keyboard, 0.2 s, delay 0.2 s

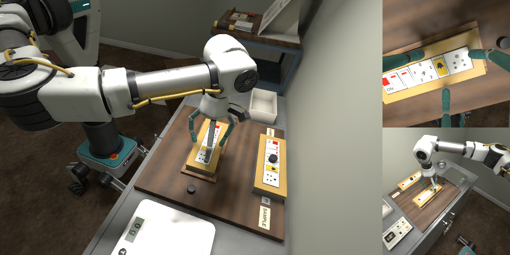R 82 469 411, 0 100 0, -93 0 -37, 83, tips 0 -47 199, 41 24 200, -42 24 200. Camera 560, 4 69 73, 100 -6 0

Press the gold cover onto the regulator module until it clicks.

> d7 f2 w13 q5 x8 thumb 0 1 0 index -1 -1 0 middle 2 -1 0
